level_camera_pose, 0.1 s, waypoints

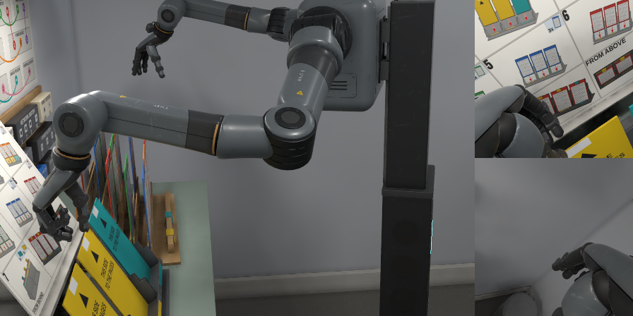R -295 332 2141, 0 100 0, -75 0 66, 96, tips 17 -13 122, 29 106 123, 6 107 125, -18 107 121. L -313 456 1137, 31 94 16, 95 -32 5, 14, tips 16 -31 123, 25 -62 124, 6 -62 125, -13 -40 67. Base. Camera 689, -1 28 96, 100 4 0
R426583785500600500425500566096t500500500i500500500m500500500r500500500 L422614534531594516595468505014t500500500i500500500m500500500r500500500 B500500500

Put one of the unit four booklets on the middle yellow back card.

L421612536531594516595468505013t500499499i499501500m500501499
